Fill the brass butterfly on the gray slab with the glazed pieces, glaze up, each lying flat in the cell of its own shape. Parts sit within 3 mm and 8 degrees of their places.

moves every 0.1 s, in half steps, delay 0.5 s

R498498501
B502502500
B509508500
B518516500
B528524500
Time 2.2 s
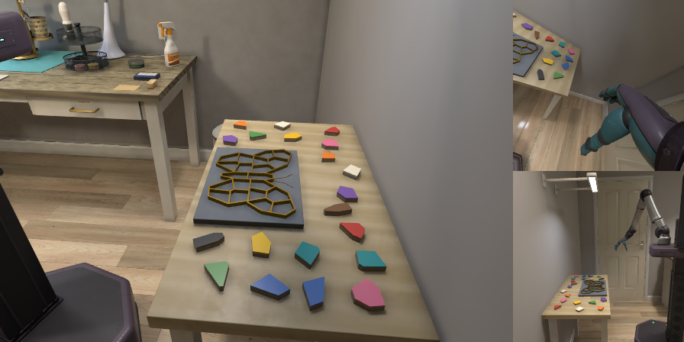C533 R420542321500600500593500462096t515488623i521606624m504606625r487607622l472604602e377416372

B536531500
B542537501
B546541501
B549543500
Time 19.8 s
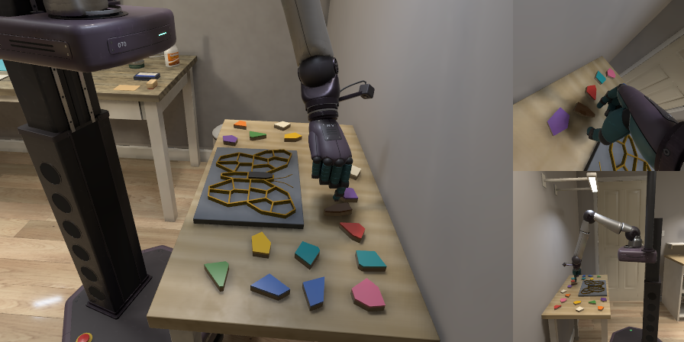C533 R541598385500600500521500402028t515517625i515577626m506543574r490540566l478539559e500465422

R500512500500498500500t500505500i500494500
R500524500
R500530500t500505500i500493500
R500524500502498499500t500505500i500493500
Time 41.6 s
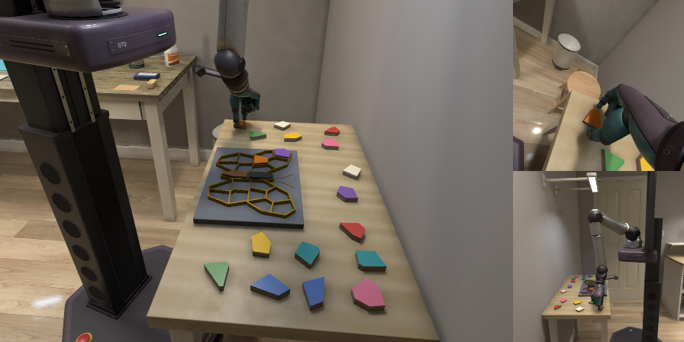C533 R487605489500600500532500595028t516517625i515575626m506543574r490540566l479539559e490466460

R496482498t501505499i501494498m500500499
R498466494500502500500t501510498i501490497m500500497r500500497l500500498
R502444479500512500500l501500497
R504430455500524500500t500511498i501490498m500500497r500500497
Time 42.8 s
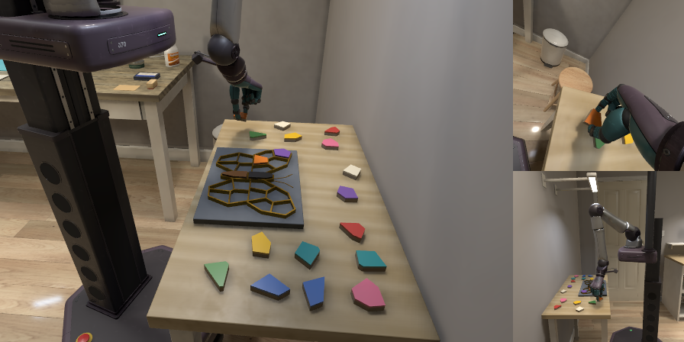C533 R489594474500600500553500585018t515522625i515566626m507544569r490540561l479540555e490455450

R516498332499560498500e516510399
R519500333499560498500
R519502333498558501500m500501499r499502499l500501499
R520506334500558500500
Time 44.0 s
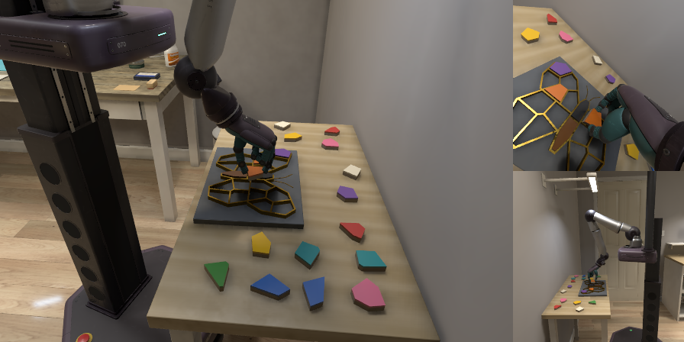C533 R500595398500600501600500505018t515522625i515566626m507545563r490543556l478542550e497461405

hold
hold
R500500500
R500504500
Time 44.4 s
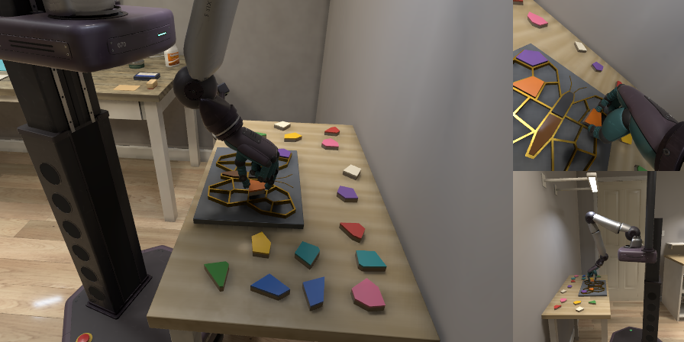C533 R501598390500600500600500491018t515522625i515566626m507545563r490543556l478542550e497463401

R500506500
R500510500
R498510501
R497510500
R497510500
R497510500
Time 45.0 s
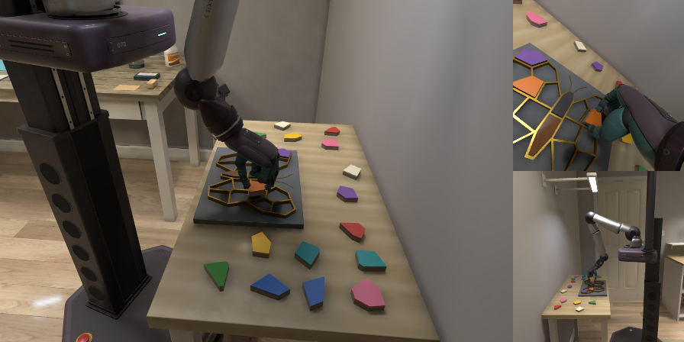C533 R501598390500600500600500491018t515522625i515566626m507545563r490543556l478542550e497464401

R497508500
hold
hold
hold
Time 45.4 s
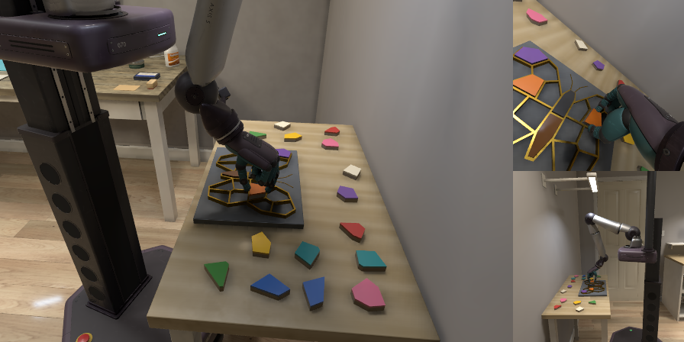C533 R501600390500600500600500491018t515522625i515566626m507545563r490543556l478542550e498466401

Rt500507499i501492498
Rt500502500i500497500
R499496498t500499500i500501500
R499494498t500497500i500503500
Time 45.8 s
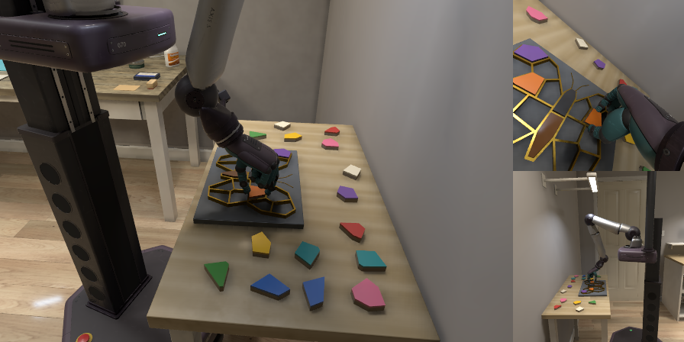C533 R501601390500600500600500491018t515522625i515566626m507545563r490543556l478542550e499467401

R499486498t500495500i500505500e497488510
R500476497t500484499i500519499m500499505r500498504l500499504
R512466489500498500500t500489499i500516499m500498507r500499504l500499503
R527458473500496500500m500498508r500498507l501498506
R554464448500492500500t500499500i500502500m500500506r500500504l501499502
R578474428500490500500t500501500m500501504r500500504l501498503
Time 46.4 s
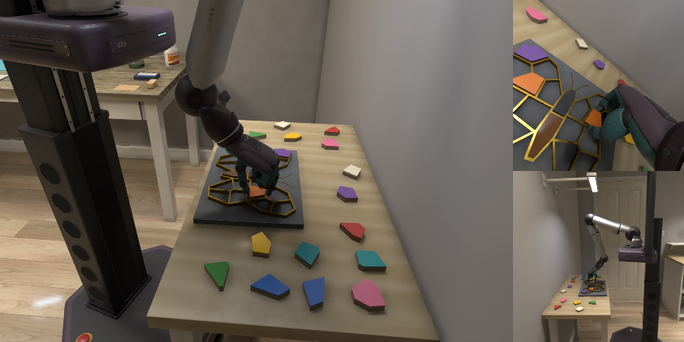C533 R501601390500600500600500491022t515520625i515568626m507545563r490543556l478542550e498466401

R597484412500488500500r500500502l501499503
R605492403500488500500m500500502r500500502
R610496400500488500500r500500502e482508439
R609498398500488500500r500499501e485520439
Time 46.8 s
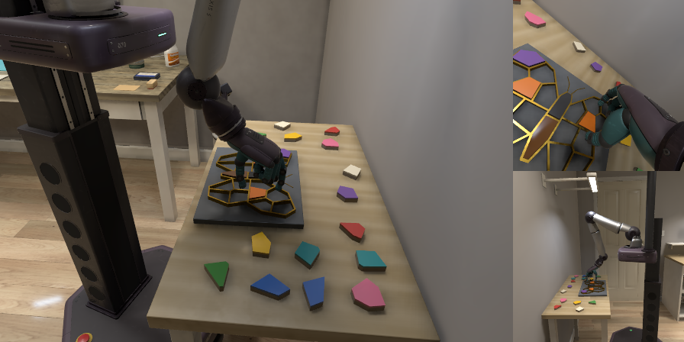C533 R503597389500600500600500492041t515508624i515585625m507543569r490541560l478540554e496461402

R609500398499490498500r500499501l500500501
R607506399499490498500
R600520407499490498500
R590534419499488498500
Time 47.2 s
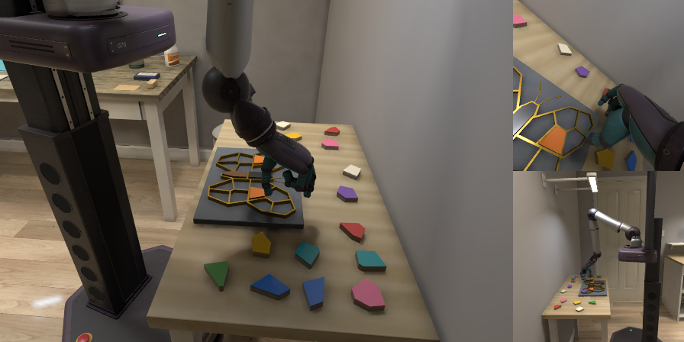C533 R517593377500600500600500498040t515509624i515584626m507543573r490541564l479539558e492457394

R563540444
R538536464499494498500
R517522485
R505510494
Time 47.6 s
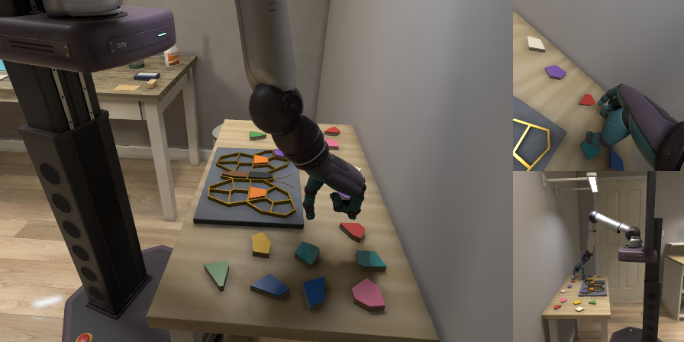C533 R538594358500600500600500506040t515509624i515584626m507543574r490540566l479538559e490464382

hold
hold
R498500501
hold
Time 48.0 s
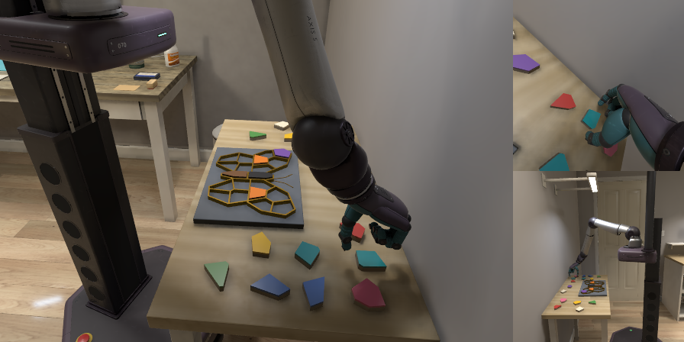C533 R548600349500600500599500510040t515509624i515584626m507543574r490540566l479539560e492473379

hold
hold
hold
R498498501
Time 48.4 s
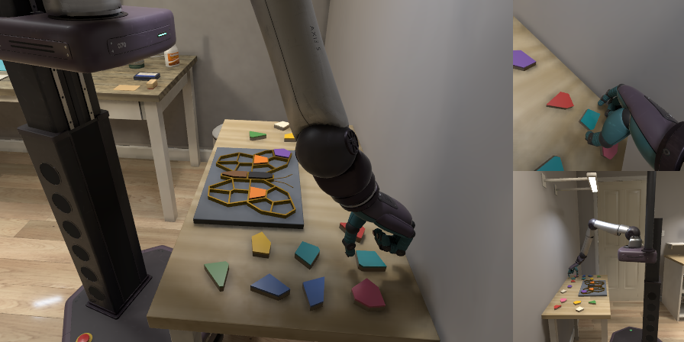C533 R549601348500600500599500511040t515509624i515584626m507543574r490540566l479539560e492475378

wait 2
R498512501t500505501i500496500
R497524502
R497528502t500505500i500496500
R498522501500500500500t500503500i500495500
Rt500503500i500495500
R498506501t500503500i500495500
Rt500504500i500494500
Rt500504500i500494500
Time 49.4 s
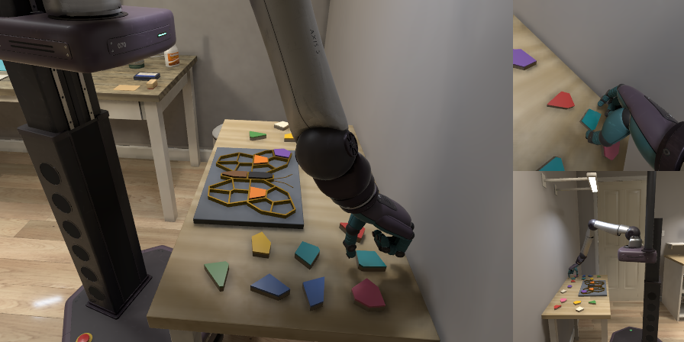C533 R549603349500600500599500511035t515512625i515582626m507543574r490540566l479539560e492477378

Rt500504500i500494500
R497496500t500504500i500494500
R497482500t500502499i500496499
R496464501500502500500t500506499i501493498m500500498r500500498l500501498
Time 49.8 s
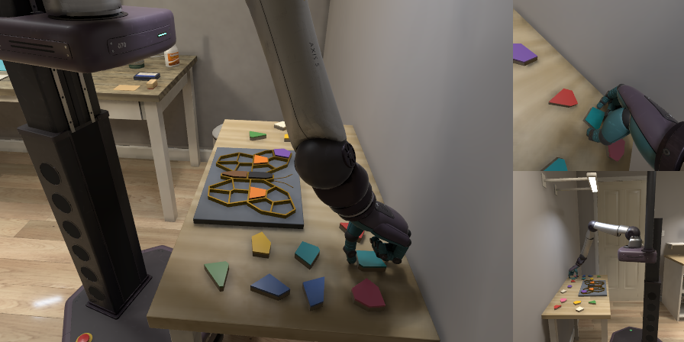C533 R549606349500600500599500511029t515516625i515576626m507543574r490540566l479539560e493479378

R485442511500516500500t500508499i501492498m500500497r500500497l501500497
R469430522500532500500t500510499m500500497l501500497
R447438539500548500500m500500497r500500497l501501497e492408543
R425458553501560502500t501510498i501491498m500500497r500500497l501501497e511424583
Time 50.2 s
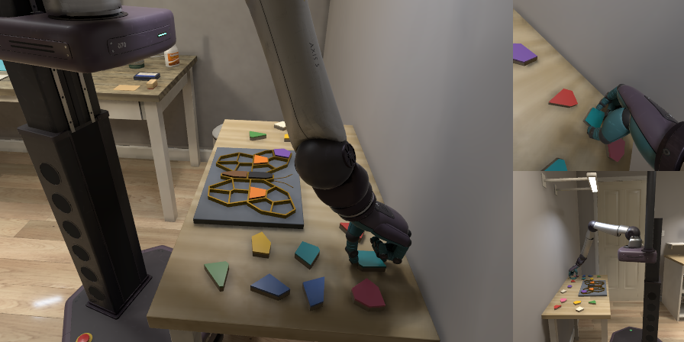C533 R549606349500600500599500511023t515519625i515571626m507543574r490540566l479539560e493479378

R406478564501568502500m500500497e530450619
R396490571501576502500m500500497r500501497l500500498e540472649
R388494574498580501500m500500497l500500498e538488663
R384496575498582501500e531502668
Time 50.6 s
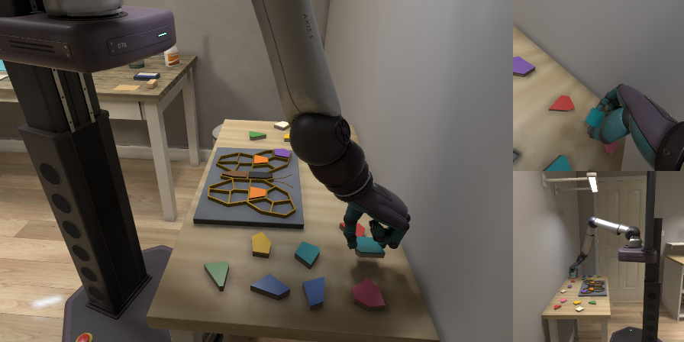C533 R546596351501600500600499496022t515520625i515570625m507543571r490540563l479539556e491467381

R381498575497582502500t501509499m500500497r500501497l500501498e521508671
R381498575498582501500e509514672
R381500577498584501500e495520670
R381502577498584501500m500501498r500501499l500501499e482526672
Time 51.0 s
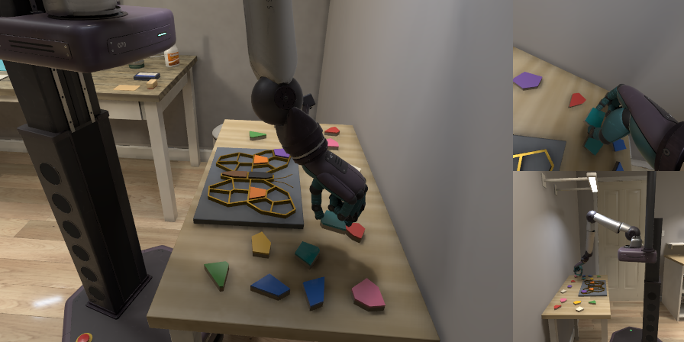C533 R530593363500600502590501457022t515520624i515570625m507543567r490541559l479540553e496460402

R388510574498582501500
R398518567498580501500
R420522553500568500500
R447522536500550500500
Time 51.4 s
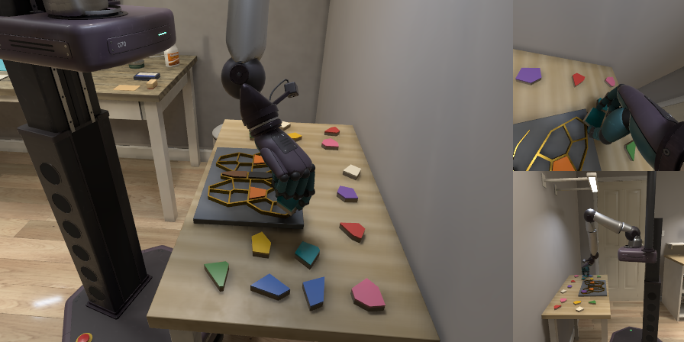C533 R513593374500600501566501425022t515520624i515570625m507543564r490542557l479541551e498461423

R470518520500530500500
hold
hold
hold
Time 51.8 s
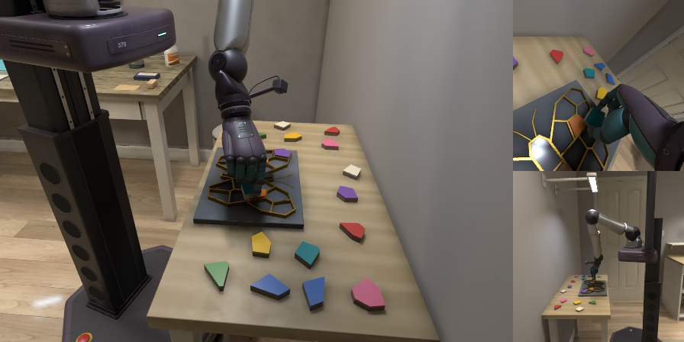C533 R494595386500600500522500402022t515520625i515570625m507544563r490542556l478542551e493467455

hold
hold
hold
R498500497
